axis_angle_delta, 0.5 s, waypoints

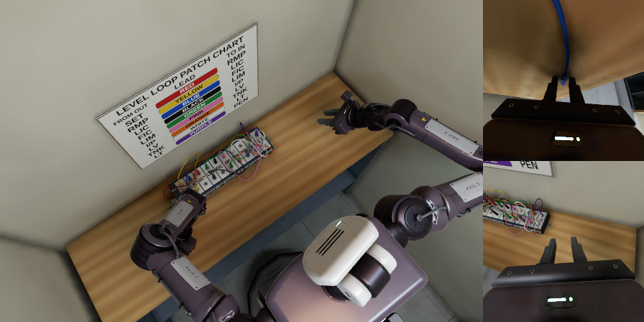R 467 -380 237, 67 25 -71, 35 -94 0, 29. L 414 318 16, -26 57 -78, -91 -41 0, 22. Base. Camera 109 148 1319, 34 -17 -93, -57 -82 -5

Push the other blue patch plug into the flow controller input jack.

right position: 0.0 0.0 0.0
left position: 0.1 -0.2 0.5; rotation: -1.00 0.02 -0.06 0.5; gripper: 0.0
base: 0.0 0.0 0.0
